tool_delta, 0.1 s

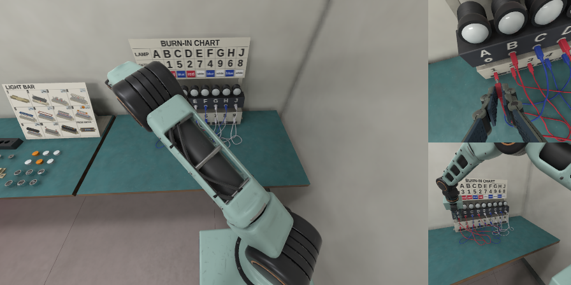R -314 526 635, -1 87 50, 100 -2 4, 11. Camera 708, 0 77 64, 100 0 0

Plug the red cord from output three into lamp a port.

R517490519501501500495
